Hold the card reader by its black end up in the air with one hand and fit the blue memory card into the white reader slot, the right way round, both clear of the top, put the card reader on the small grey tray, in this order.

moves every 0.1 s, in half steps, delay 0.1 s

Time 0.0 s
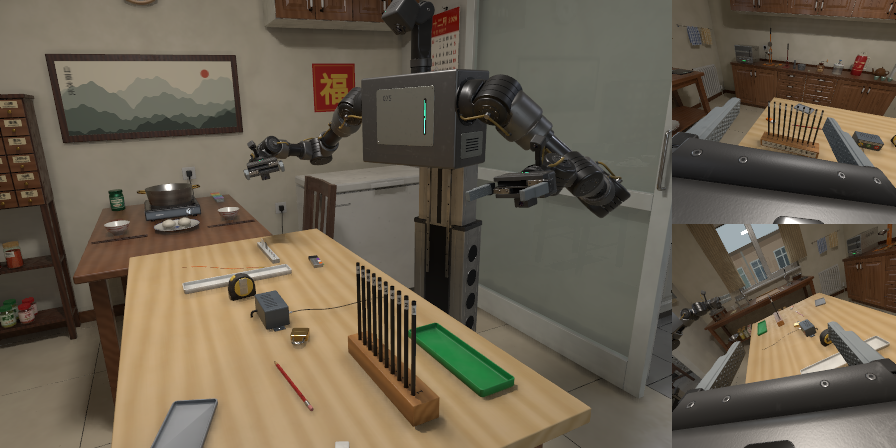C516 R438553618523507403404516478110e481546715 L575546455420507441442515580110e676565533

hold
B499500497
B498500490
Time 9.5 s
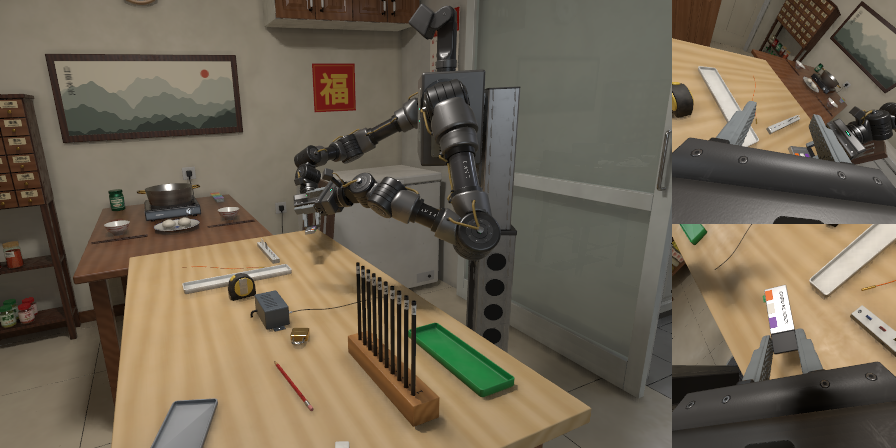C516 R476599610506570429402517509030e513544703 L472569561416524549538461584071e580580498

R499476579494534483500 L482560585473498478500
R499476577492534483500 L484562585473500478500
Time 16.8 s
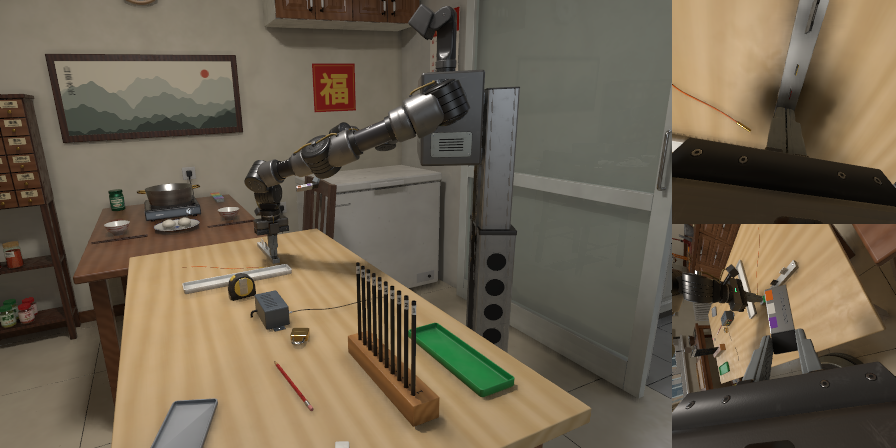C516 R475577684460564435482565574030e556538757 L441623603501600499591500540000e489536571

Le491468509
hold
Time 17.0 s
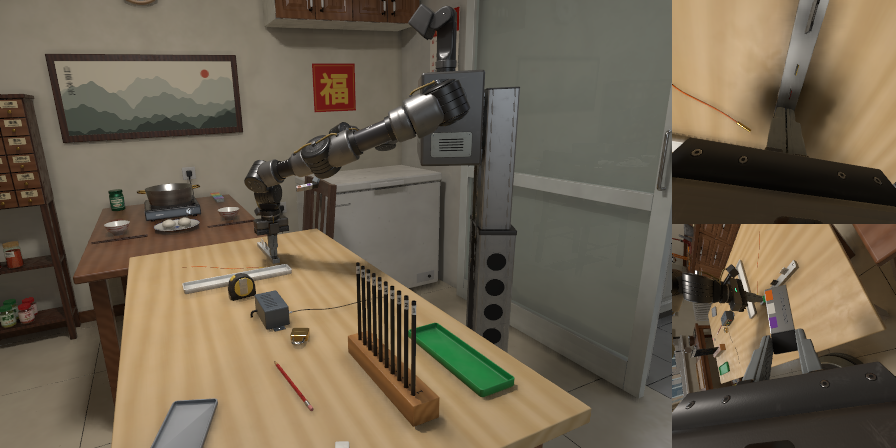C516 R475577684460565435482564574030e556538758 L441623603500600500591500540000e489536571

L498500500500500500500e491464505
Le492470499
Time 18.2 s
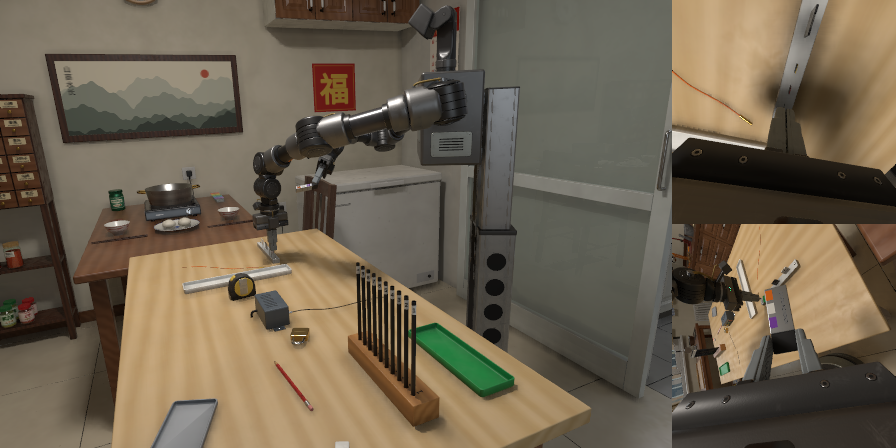C516 R474577681460564435482564574030e555539757 L441617603501600502590498545000e483521568

R495504464 L514452510519468489500
R495504462 L516452512520466487500
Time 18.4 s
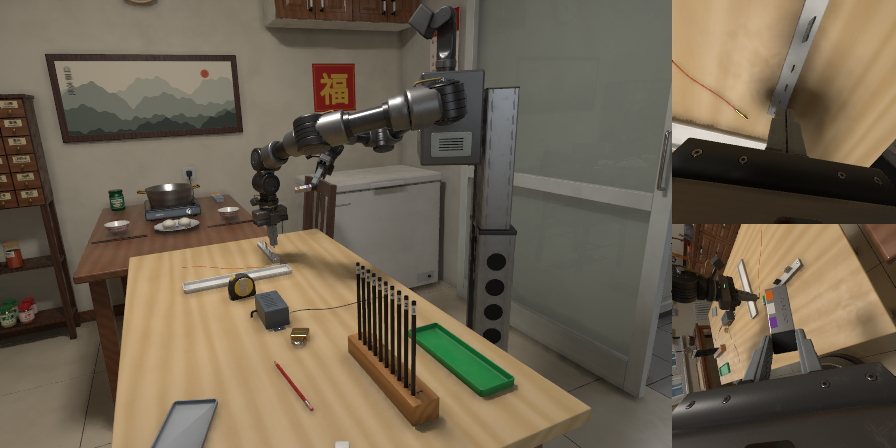C516 R474578678460564435482564574030e554540755 L442612604504600509584492553000e482519563

R495502464 L520454515520468487500
R495504464 L522456515519468489500
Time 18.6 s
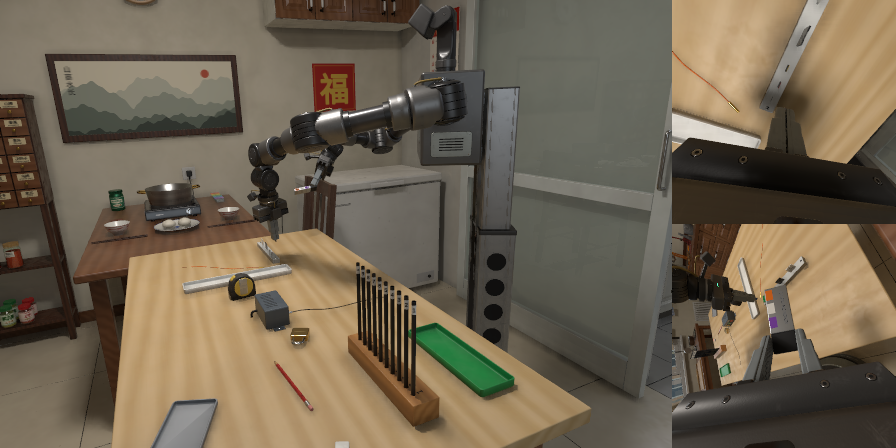C516 R473578674460565435482564574030e552541754 L444607606507598516577484562000e481518557

R495504464 L525458517519468489500
R495504464 L525458517521468489500
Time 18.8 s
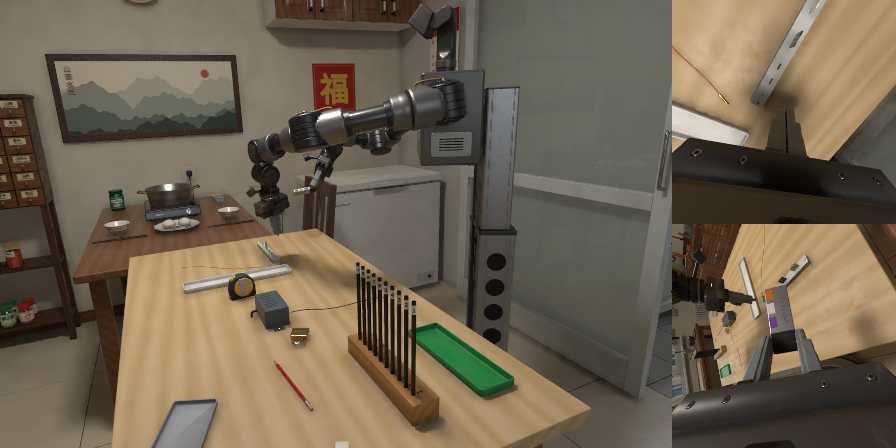C516 R473578671460565435482564574030e550542752 L446603607508597523569478569000e481517551

R495504464 L525458517520468487500
R495504464 L525458517520468487500
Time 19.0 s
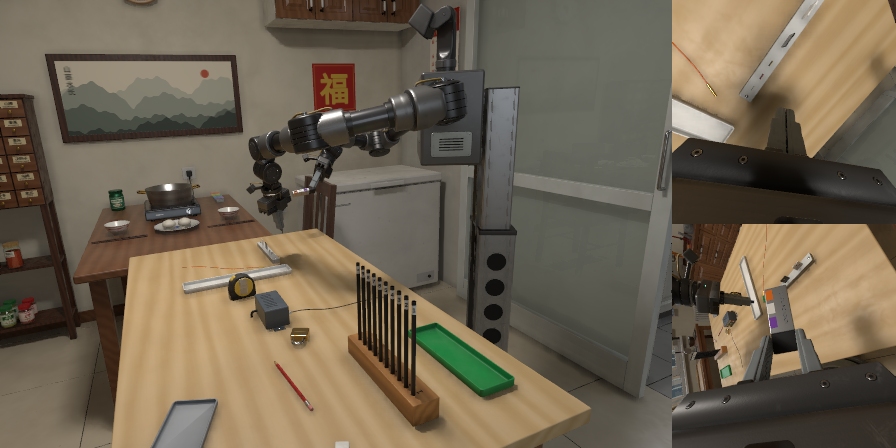C516 R472579667460565435482564574030e548543750 L448599609508595531560470575000e481518544

R495504464 L525458519520468487500
R495502464 L523456519521466489500
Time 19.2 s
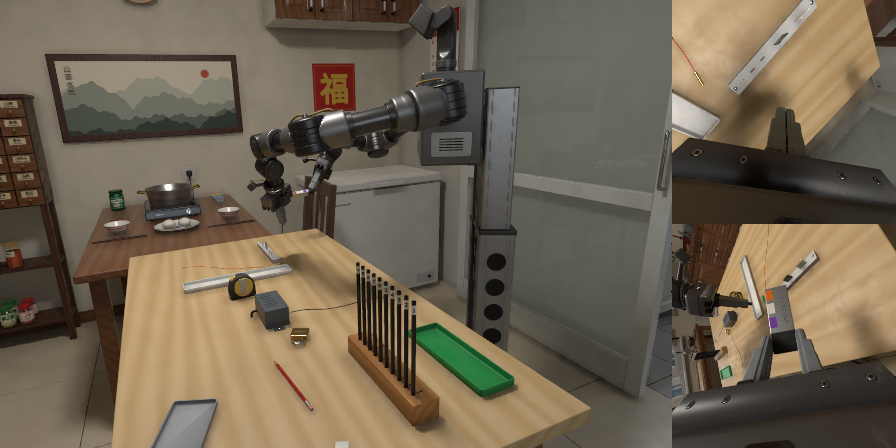C516 R471579663460565435482564574030e546545748 L451594611509592539549462579000e482519539

R495502464 L523456519519466489500
R495504464 L523454517519468489500
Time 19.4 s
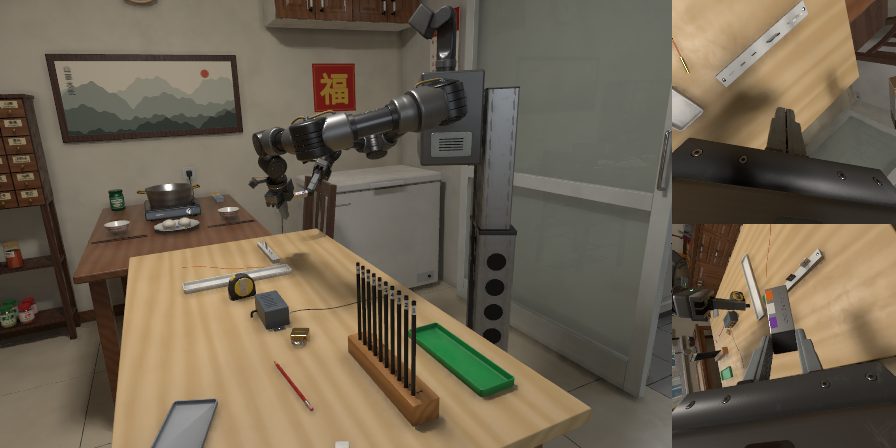C516 R471580660460564435482564574030e544546746 L453590613507589546538455581000e483520533

R495504464 L523454517521468489500
R495504464 L523456517520468487500
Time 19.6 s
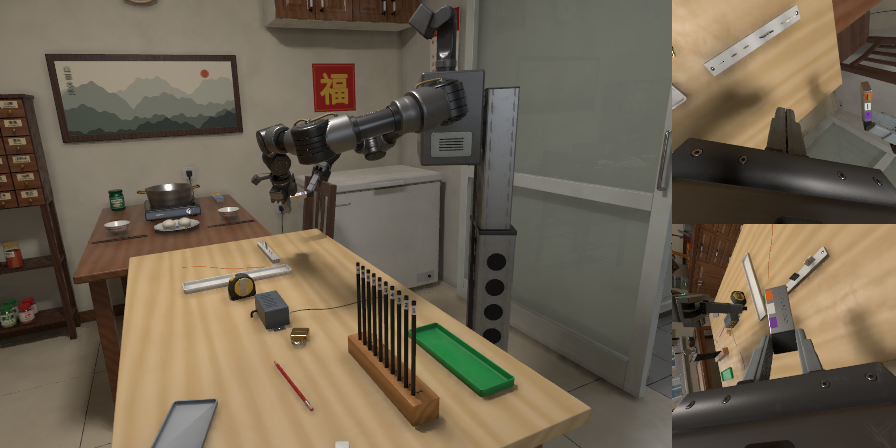C516 R470580656460565435482564574030e542547743 L455585614504585552527449582000e485522528

R495504464 L523456517520468487500
R495504464 L521456519521468489500e519528465
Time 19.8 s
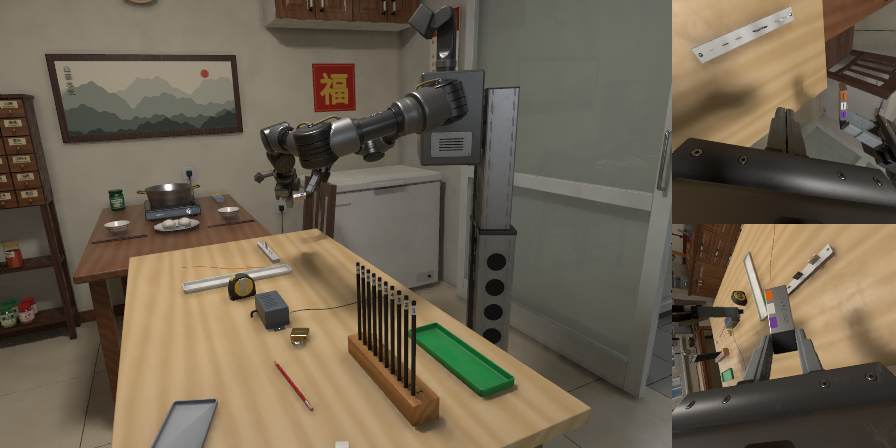C516 R470581652460564435482564574030e540548741 L458581616502581558515442580000e486524524

R495504464 L519460522519468489500e518530473
R495504464 L518464526519468489500
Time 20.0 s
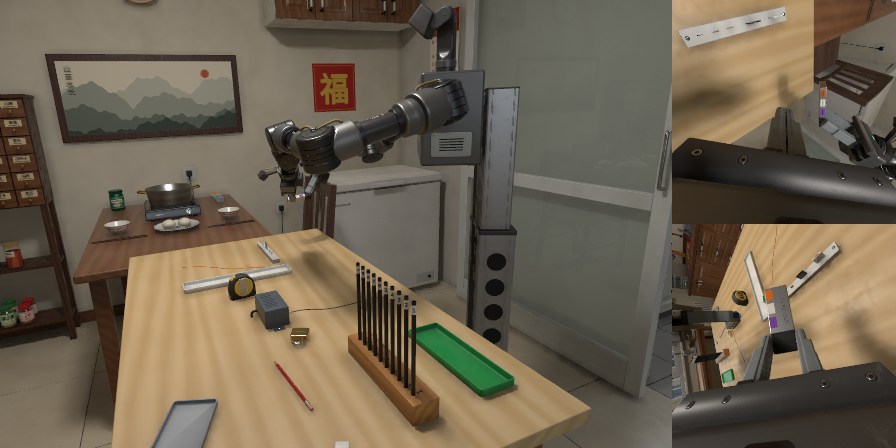C516 R469581649460564435482565574030e538549739 L460576618497577564504436577000e488526520

R496504470 L511480535521468489500
R496504474 L504500542521468489500
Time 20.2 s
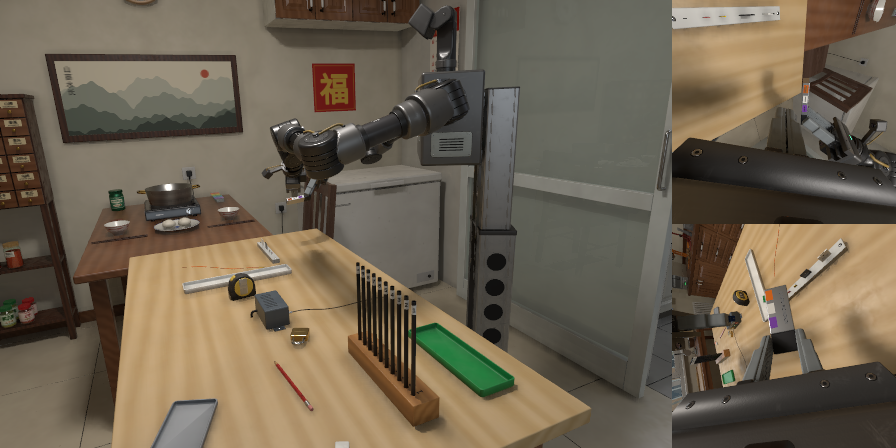C516 R469581645460564435482564574030e536549736 L461573621493573568493432573000e490529518

R498502484 L495514537517472490500
R498500488 L492516529513476492500
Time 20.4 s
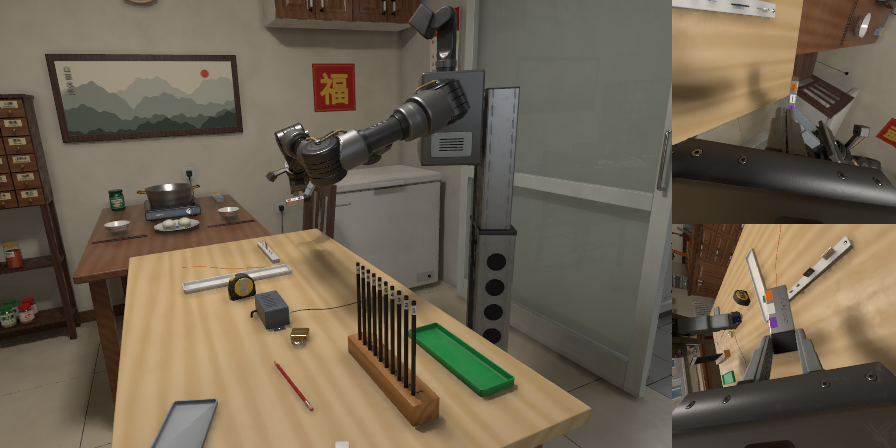C516 R468582643460565435482564574030e535550734 L461573625488569572482427566000e491533518

L493514519509484495500
L498510512506490497500
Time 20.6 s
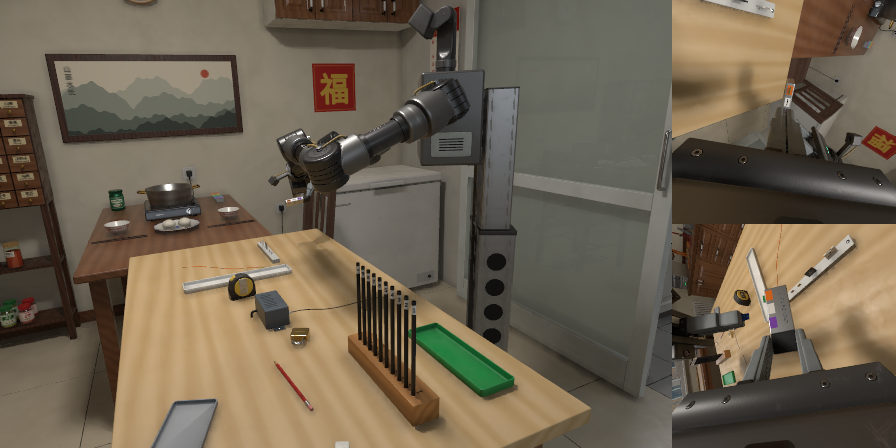C516 R468582642460564435482565574030e534550733 L461575628484566573475425562000e493537519

L499506506504494499500
hold
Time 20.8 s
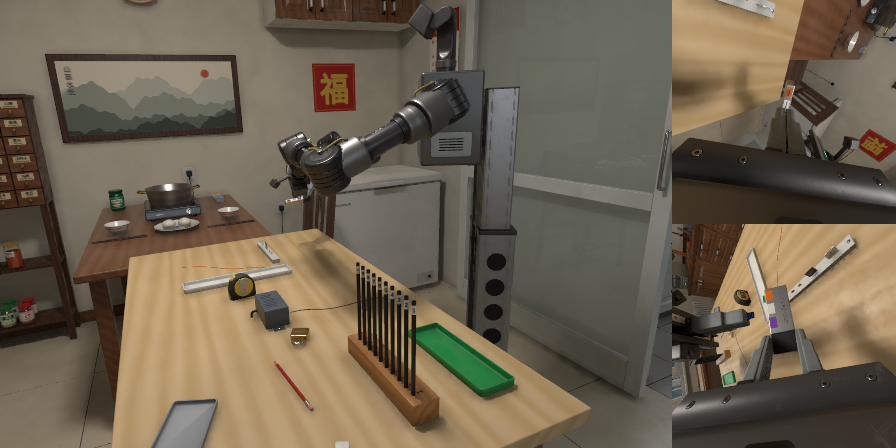C516 R468582642460564435482564574030e534550733 L460576629483565574473425560000e493539520

hold
hold
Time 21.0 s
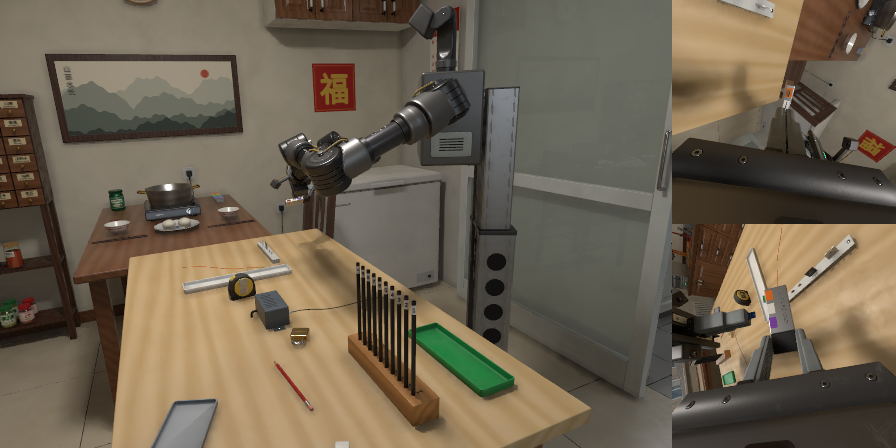C516 R468582642460564435482564574030e534550733 L460576629482564574472424559000e494540520

L500500500
L499502504
L499502508
L499504510500502500500
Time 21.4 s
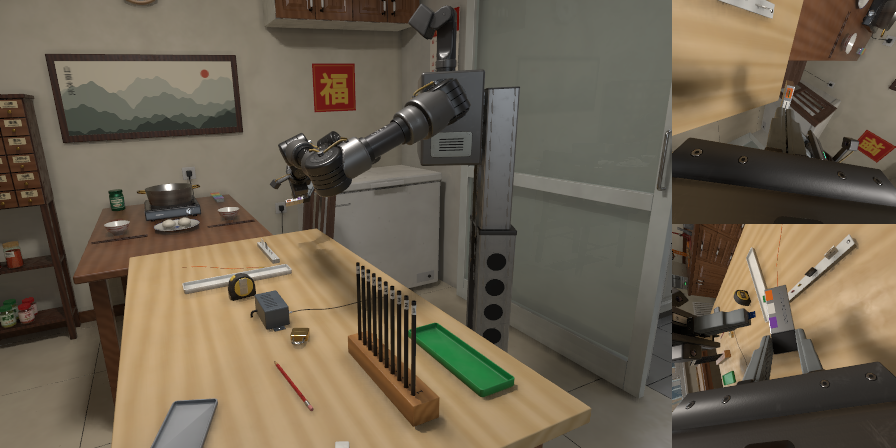C516 R468582642460564435482564574030e534550733 L460576629482564574472424559000e494540520

R500500500 L498504512
L497506510
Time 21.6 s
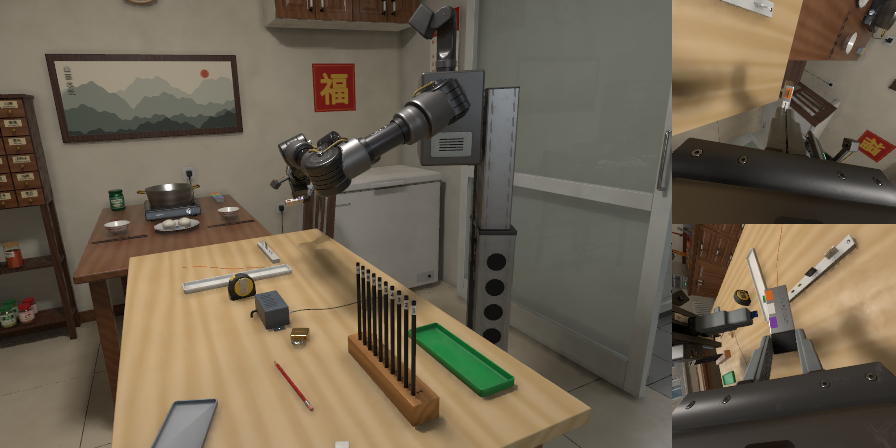C516 R468582642460564435482564574030e534550733 L460577630482564575473424559000e493540521

L499508508
L499508506
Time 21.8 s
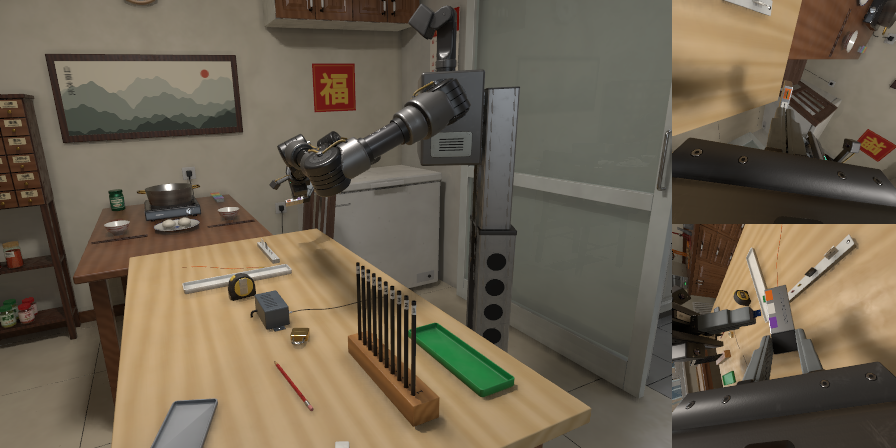C516 R468582642460564435482564574030e534551733 L460577631483564575473424559000e493540522

L499506506
L499504506
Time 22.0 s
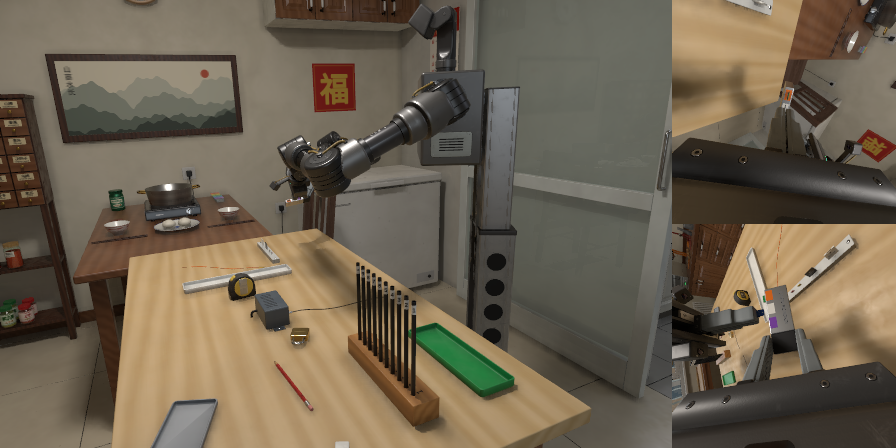C516 R468582642460564435482564574030e534551733 L459578632483564575473424559000e493541523

hold
L501500504
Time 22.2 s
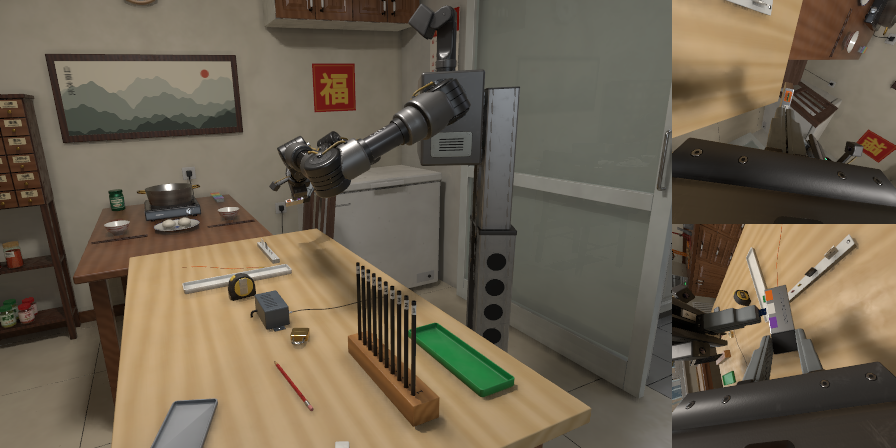C516 R468582642460564435482564574030e534551733 L459579633483564575473424559000e493541523

hold
L498498502
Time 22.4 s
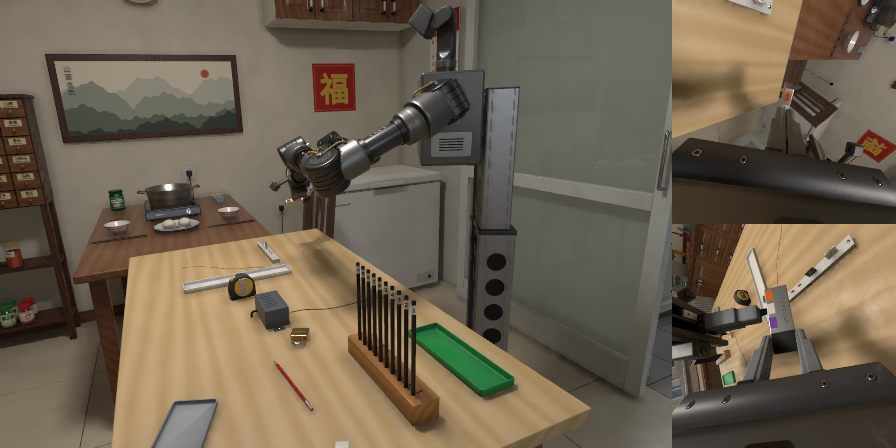C516 R468582642460564435482564574030e534551733 L459579633483564575473424559000e493541524

L498498502
L499500504
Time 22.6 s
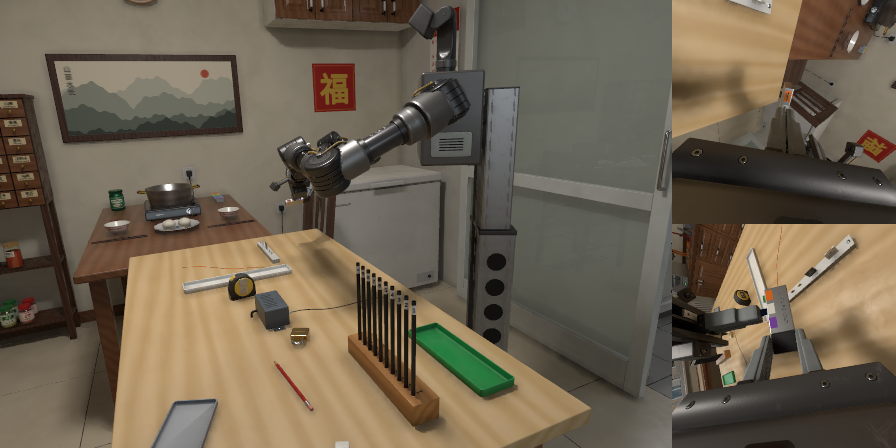C516 R468582642460564435482564574030e534551733 L459579633483564575473424559000e493541524

L501504504
L499506504
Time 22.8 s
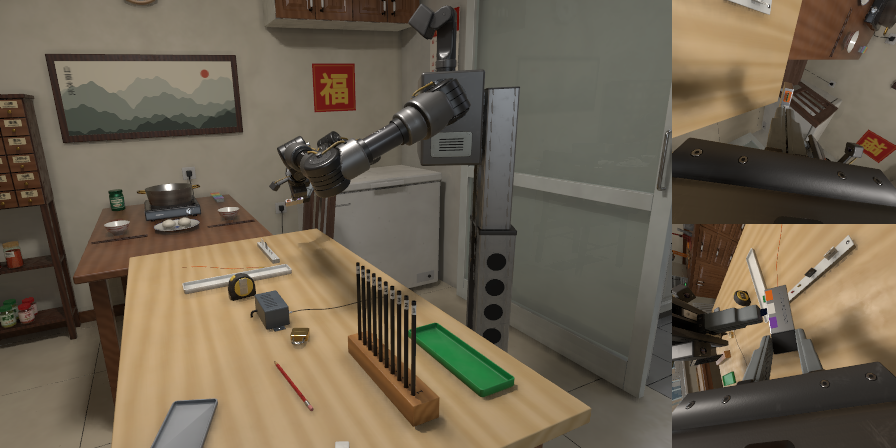C516 R468582642460564435483564574030e534551733 L459579633483564574473424559000e493541524

L499506506
L499506506
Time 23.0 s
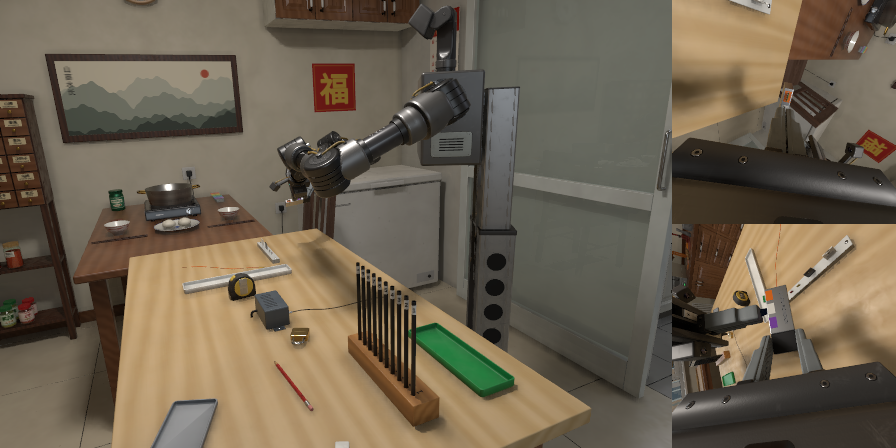C516 R468582642460565435483564575030e534550733 L459579634483564575473424559000e493542525

L499506506
L499504506
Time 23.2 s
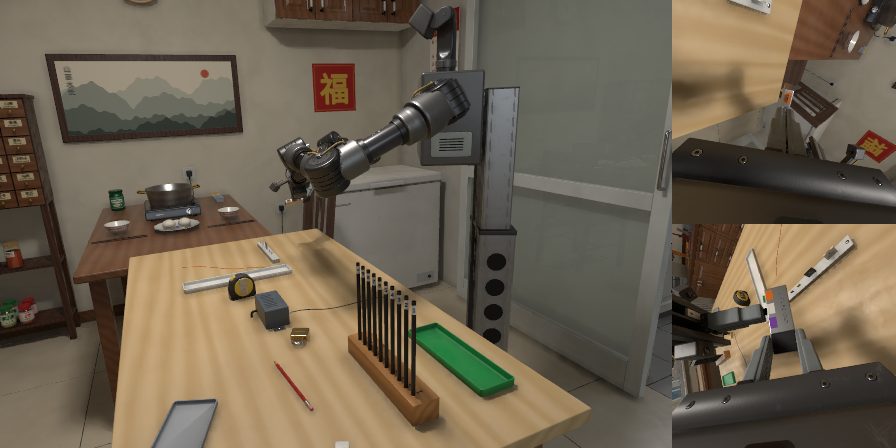C516 R468582642460565435483564575030e534550733 L459580634483564575473424559000e493542525

L499504506
L499504506
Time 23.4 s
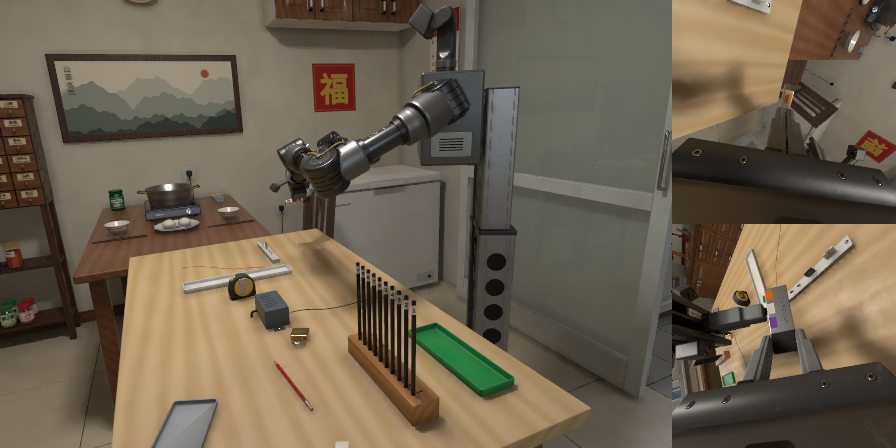C516 R468582642460565435483564575030e534550733 L459580635483564575473424559000e493542526

L501504506
L501504504
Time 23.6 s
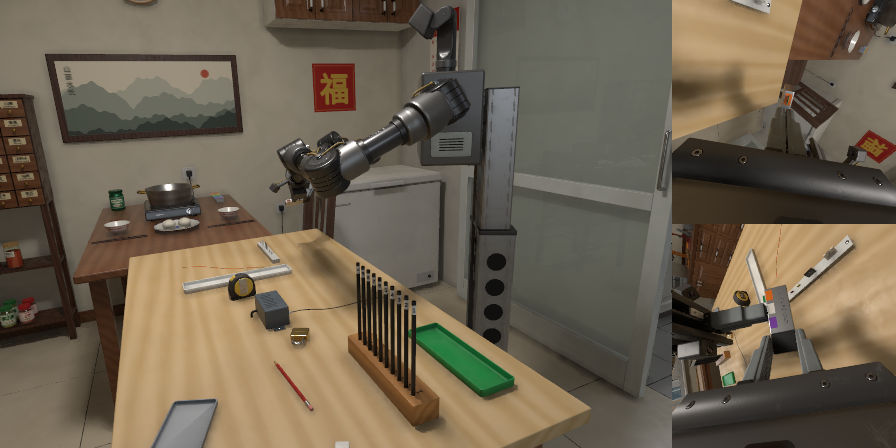C516 R468582642460565435483564575030e534550733 L459581635483564575473424559000e493542526

hold
L500500500
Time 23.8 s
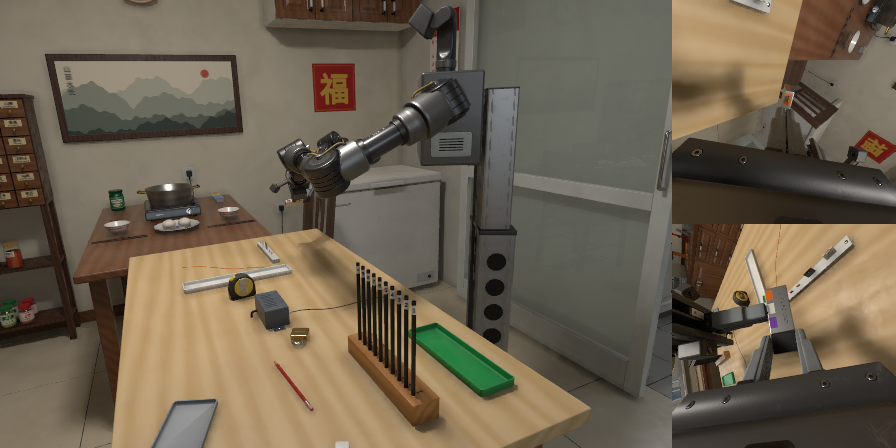C516 R468582642460565435483564575030e534550733 L459581635483564575473424559000e493542526

L502498498
hold
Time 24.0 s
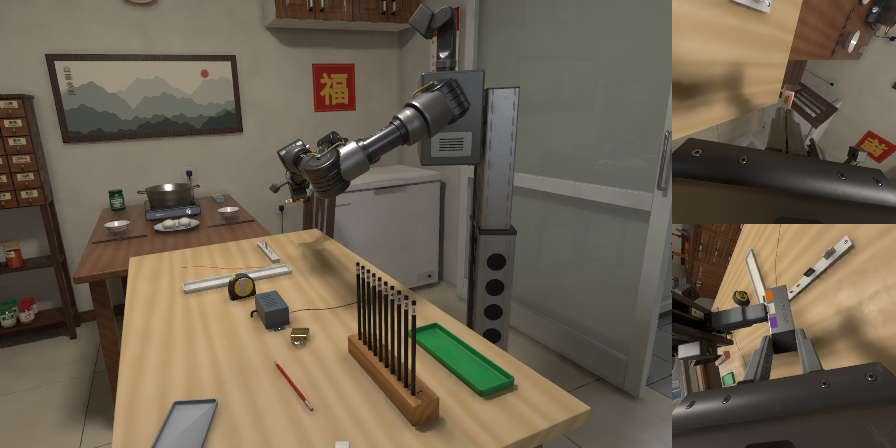C516 R468582642460565435483564575030e534550733 L459581635483564575473424559000e493543526

hold
hold
L500500500500500500530
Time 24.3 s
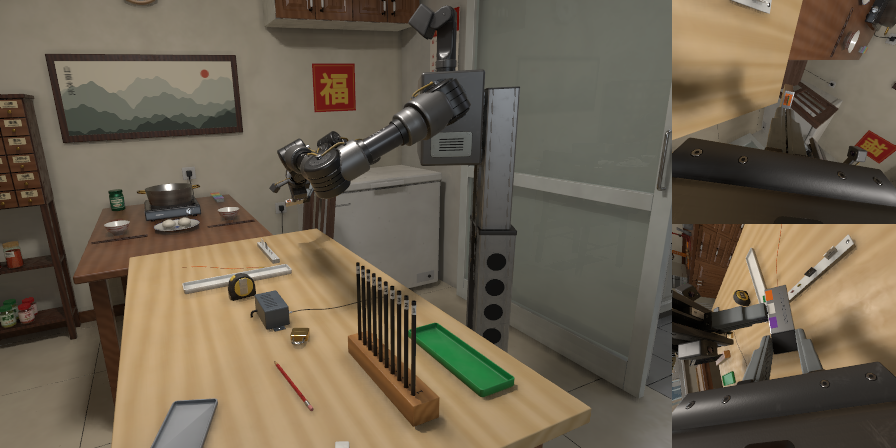C516 R468582642460565435483564575030e534550733 L459581635483564575473424559000e493542526

hold
hold
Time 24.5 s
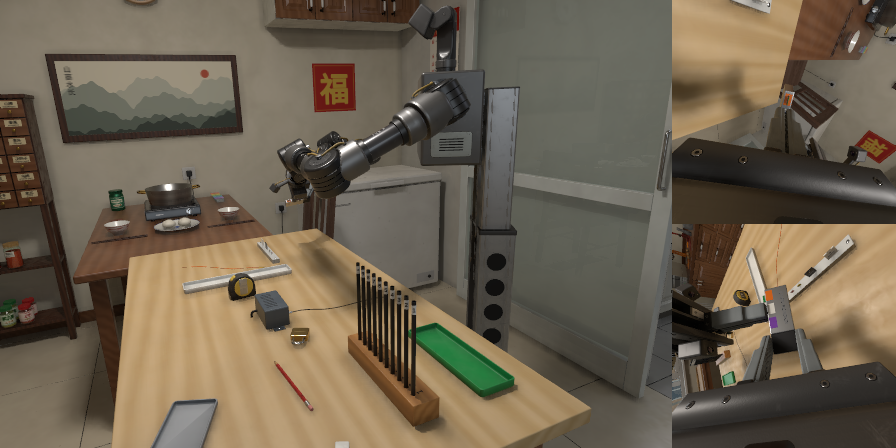C516 R468582642460565435482564574030e534550733 L459581635483564575473424559009e493542526

hold
hold
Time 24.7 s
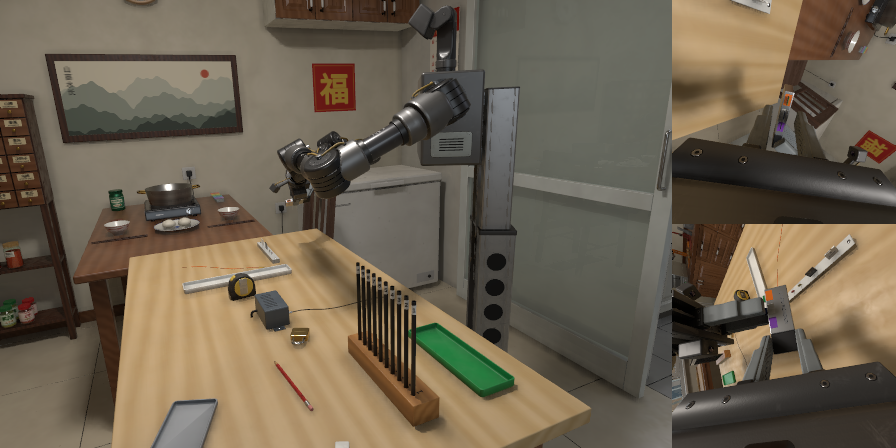C516 R468582642460564435482564574030e534551733 L459581635483564575473424559030e493542526

hold
L501494494
L504484483
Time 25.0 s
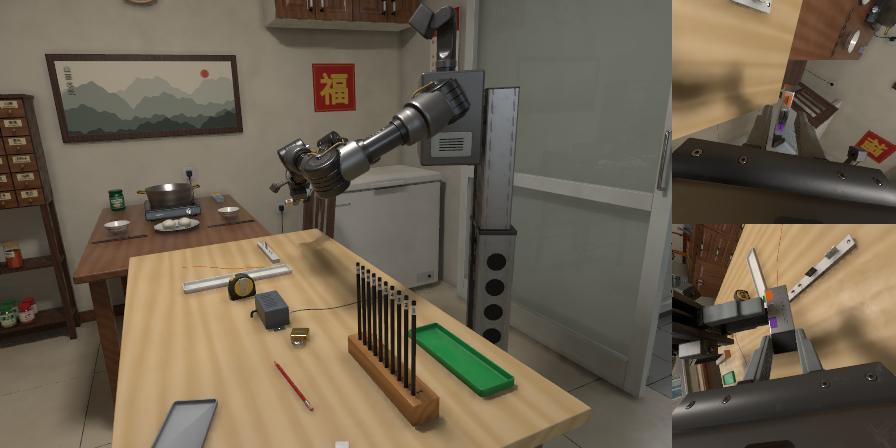C516 R468582642460564435482564574030e534551733 L459581635483564575473424559030e493542526

R500502512502502502500 L509464462
R501504532506502501500 L515444435
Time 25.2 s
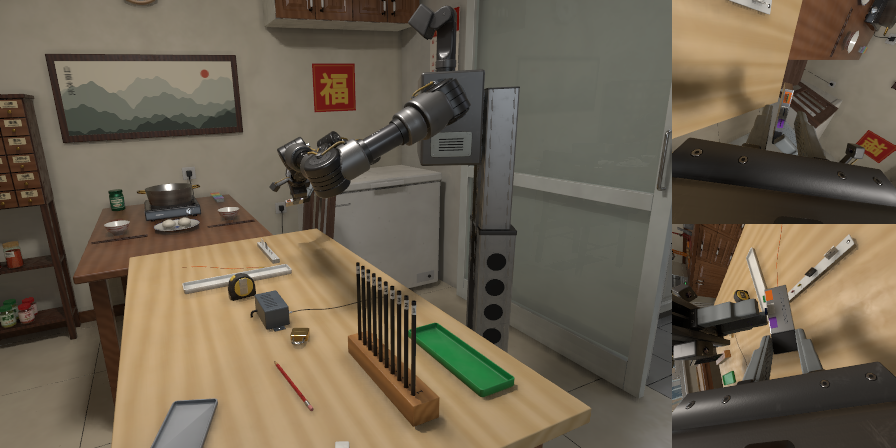C516 R468582642460564435482564574030e534551733 L459579633483564575473424559030e493542525

R501508561512504502500 L519430419
R500512587517506506500 L522426414
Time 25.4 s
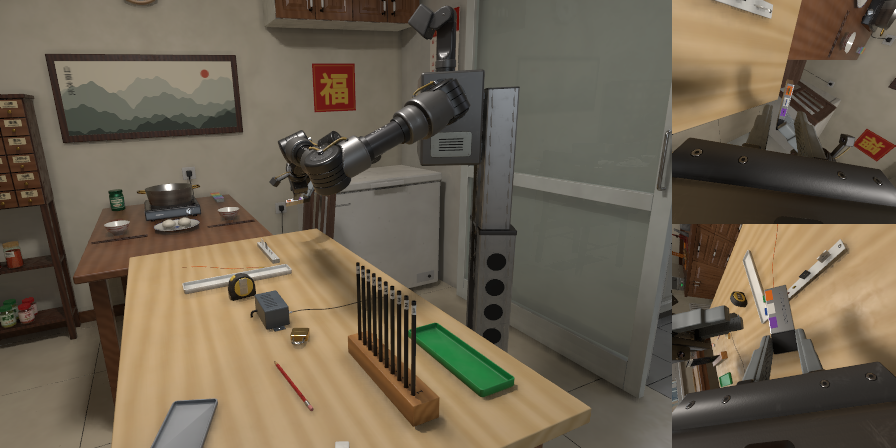C516 R468583646459566437483562576030e535550735 L461572626482564574473424559030e494539519

R499516607519508507500 L519432421
R498516613521508507500 L515442435
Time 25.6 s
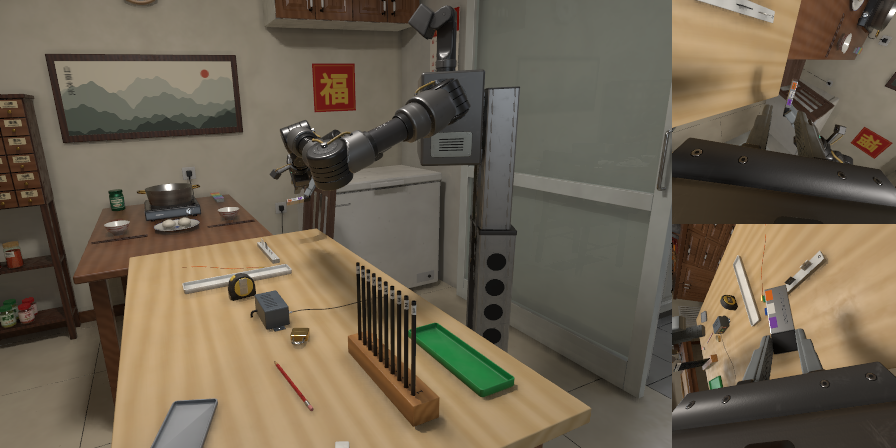C516 R468584656456569442483557581030e538548739 L463565617482564575473424559030e495534511

R498516615521508505500 L511456452
R498516613521508505500 L507470467
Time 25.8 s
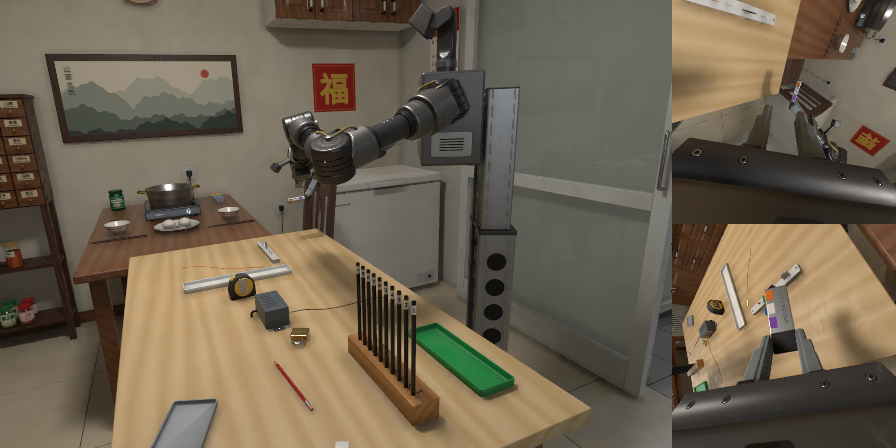C516 R468586667453572449484550585030e542546744 L464560611482564574473424559030e497530504

R498516611521508507500 L505484479
R498516613521508507500
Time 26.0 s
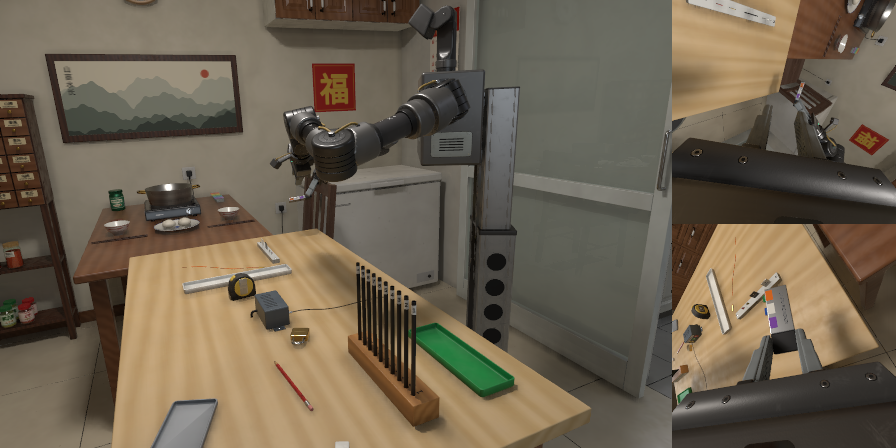C516 R468587679451574455486544589030e547543749 L465557608482564574473424559030e498528501

R498516615521508507500
R498516613521508505500
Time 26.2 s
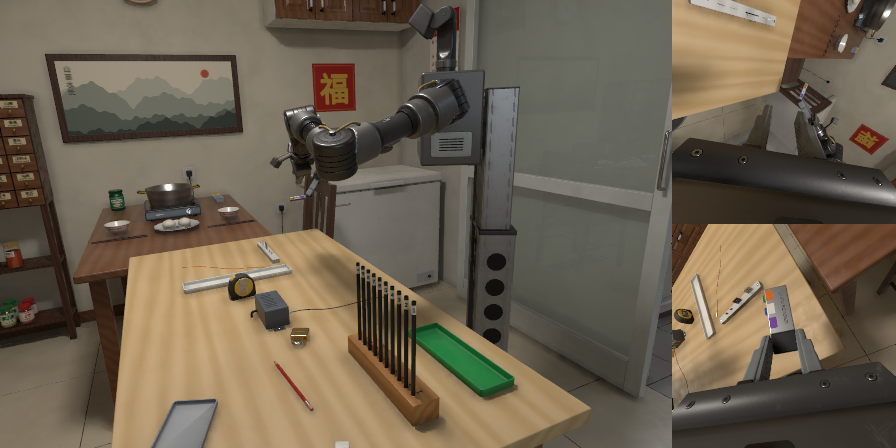C516 R467589690447576462487537592030e551541753 L465556607483564575473424559030e498527500

R498516613521508507500
R498516613521508507500
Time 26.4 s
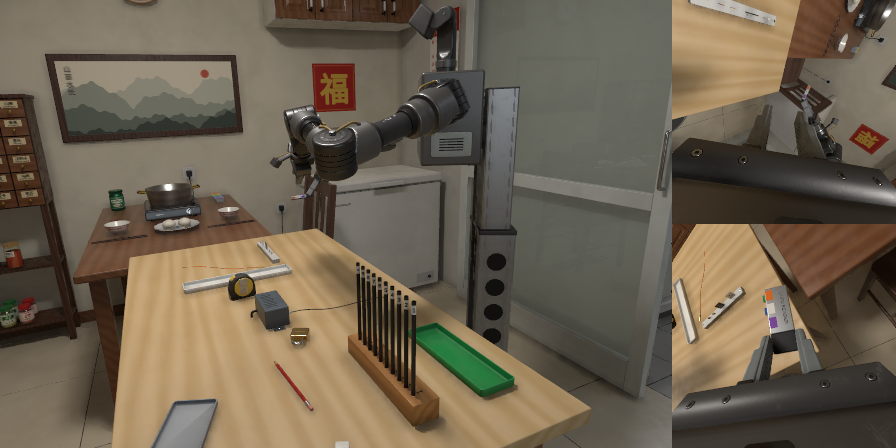C516 R467591702445578469489530595030e555539757 L465556607483564575473424559030e498527500

R500514611521508507500
R500512613521510507500
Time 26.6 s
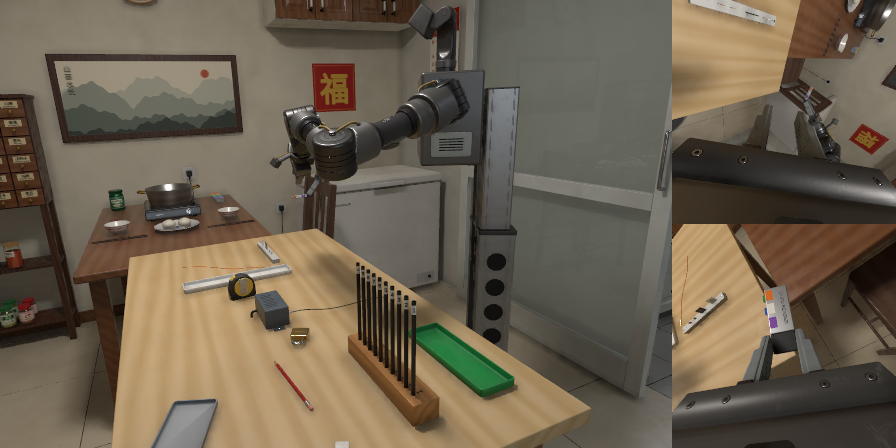C516 R467592713442578476491522597030e560537759 L465557607483564575473424559030e498527500

R500514611519510507500
R498514615521508507500
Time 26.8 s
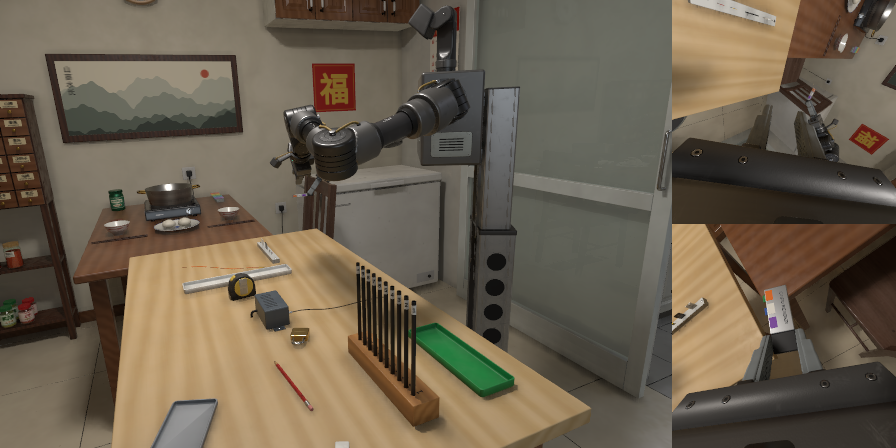C516 R467594724440578484494515599030e564536762 L465557607483564575473424559030e498527500

R499512605519508505500
R500510585517506504500
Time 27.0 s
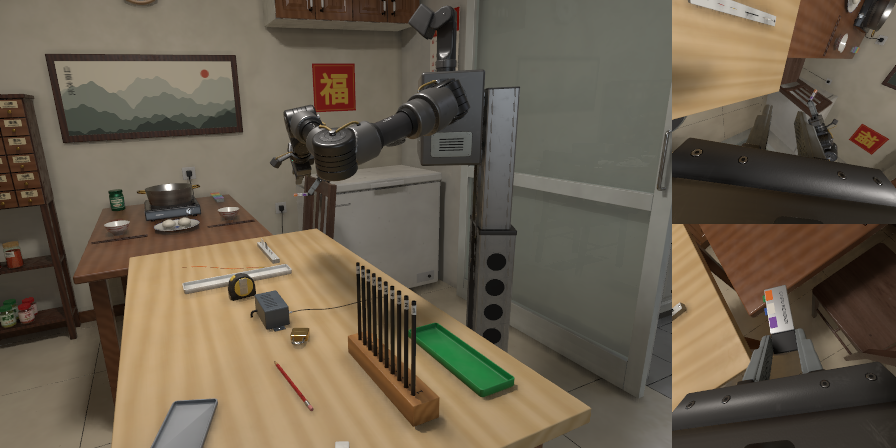C516 R467595736438578491496508600030e567534764 L465557607483564575473424559030e498527500

R501508563513506504500
R500504544508504503500
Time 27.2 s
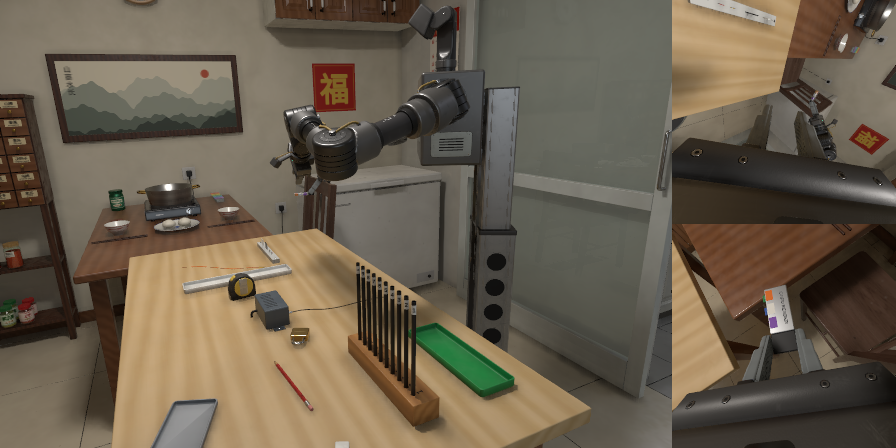C516 R467596744437577496498503600030e569533765 L465557607483564574473424559030e498527500

R500502526505502503500
R499500510502500502500
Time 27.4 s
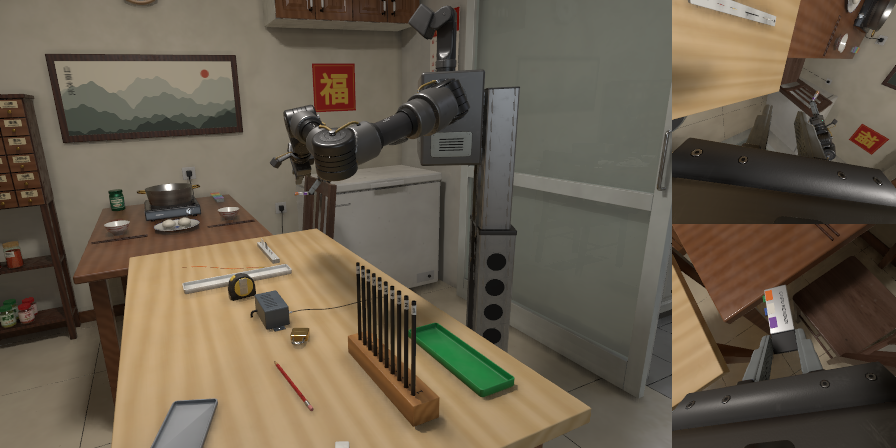C516 R467596748436577499499500600030e571533765 L465557607483564575473424559030e498527500

hold
hold
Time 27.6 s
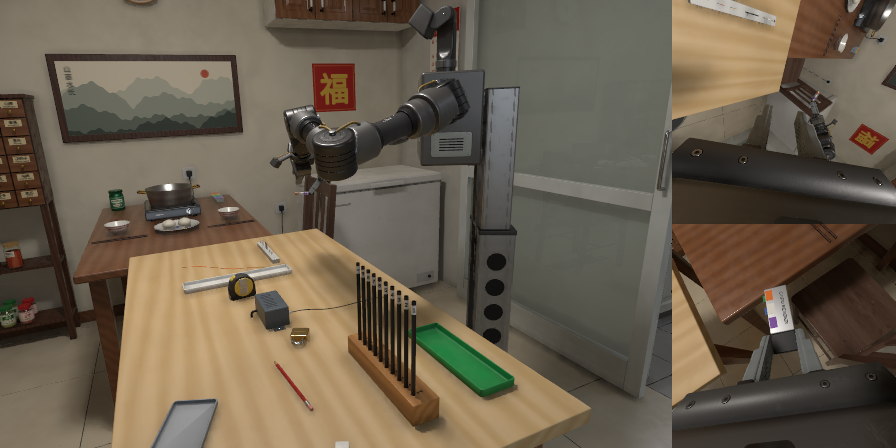C516 R467597749436576500499500600030e571533765 L465557607483564575473424559030e498527500

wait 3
B500500505
B500500513
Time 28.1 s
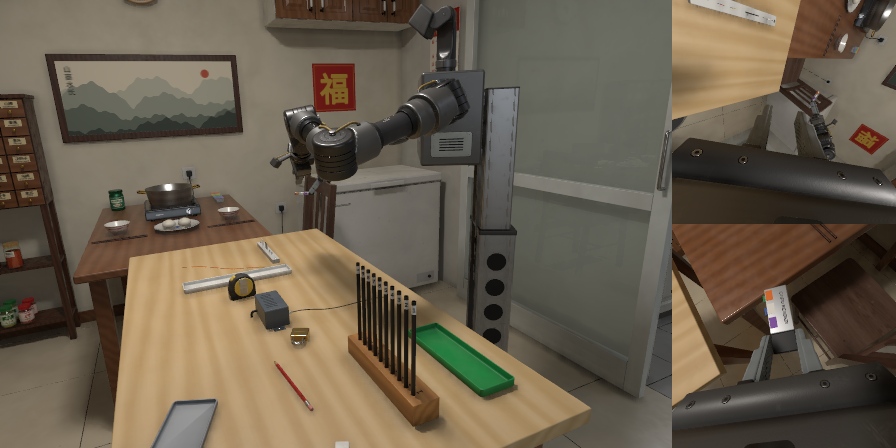C516 R467597749436577500499500600030e571533765 L465557607483564575473424559030e498527500

B500500524
L499500496 B500500534
